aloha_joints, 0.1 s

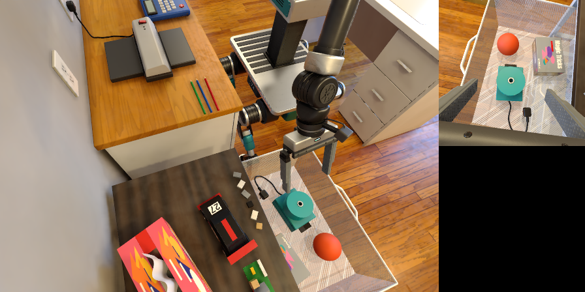R joints 31 58 -2 88 56 21 93, 609 -284 821, 45 3 -89, 7 -100 0, 127. Torso joints 241. Camera 740 -611 1421, -46 18 -87, 34 94 2
[0.533, 1.010, -0.040, 1.533, 0.985, 0.361, 1.628, 1.00, 0.241]

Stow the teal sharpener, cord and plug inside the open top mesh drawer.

[0.511, 0.923, -0.086, 1.586, 0.957, 0.412, 1.669, 1.00, 0.240]
